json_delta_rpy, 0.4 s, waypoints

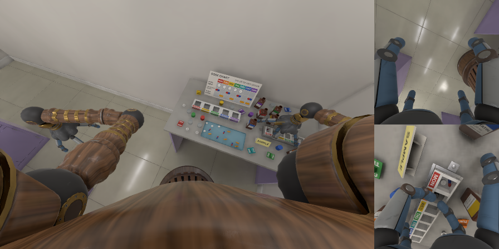R 388 -647 28, -1 0 -100, 69 -72 -1, 11, tips 0 -15 163, 132 0 168, 0 16 163, -137 0 165. L 437 651 72, 0 0 -100, 69 -73 0, 195, tips 0 110 179, 110 0 179, 0 -110 179, -110 0 179. Camera 97 -7 841, 44 -3 -90, -8 -100 0

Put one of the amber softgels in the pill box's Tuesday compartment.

{"right": {"position": {"x": 0.3, "y": -0.2, "z": -0.1}, "rotation": {"roll": 0.0, "pitch": 0.0, "yaw": 0.1}, "grip": 0.12, "thumb": {"thumb_x": 0.0, "thumb_y": -5.5, "thumb_z": 0.0}, "index": {"index_x": 12.4, "index_y": 0.0, "index_z": -8.8}, "middle": {"middle_x": 0.0, "middle_y": 5.6, "middle_z": 0.0}, "ring": {"ring_x": -7.8, "ring_y": 0.0, "ring_z": -6.6}}, "left": {"position": {"x": 0.1, "y": -0.1, "z": 0.1}}}
